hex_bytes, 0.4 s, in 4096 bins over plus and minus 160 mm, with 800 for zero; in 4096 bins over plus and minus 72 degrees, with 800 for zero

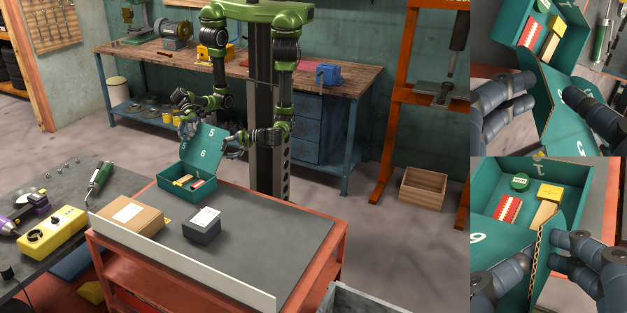R -288 953 1769, -15 73 -67, -96 6 28, 0, tips 0 -9 144, 12 8 146, -12 4 143. L -79 930 1582, -74 65 16, -65 -76 11, 23, tips 0 21 145, 12 -20 146, -12 -20 146. Base. Camera 1968, -2 52 86, 100 4 0

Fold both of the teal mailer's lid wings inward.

8007FB7FE800800800FFF80080080080080080080080080075061B8776AD61C59CB648008577FA8007A97FE8007B77FC800800800
